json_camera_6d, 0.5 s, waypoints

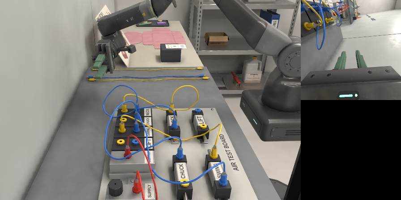R -171 -94 906, -14 60 -78, -6 -80 -60, 27. Base. Camera 524, 0 -88 -47
{"arm": {"position": [-0.171, -0.094, 0.906], "rotation": [0.988, 0.035, -0.149, -0.062, -0.796, -0.603], "gripper": 0.027}, "base": [0.000, 0.000, 0.000]}

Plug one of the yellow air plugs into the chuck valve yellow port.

{"arm": {"position": [-0.198, -0.130, 1.028], "rotation": [0.668, -0.218, -0.712, -0.540, -0.800, -0.262], "gripper": 0.027}, "base": [0.000, 0.000, 0.000]}
